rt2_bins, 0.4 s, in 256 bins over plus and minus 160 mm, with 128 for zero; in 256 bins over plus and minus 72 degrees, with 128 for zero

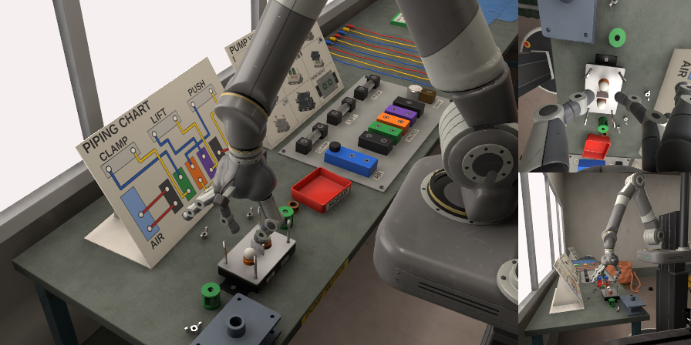R 430 78 910, 1 0 -100, 100 -2 1, 35, tips 0 -30 176, 30 119 162, 0 28 178, -30 119 162. Camera 7 796 1671, 39 -70 -60, -88 -48 0

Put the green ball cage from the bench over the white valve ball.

0 144 192 98 128 128 186 177 128 126 128 128 130 126 128 130 128 128 129 127
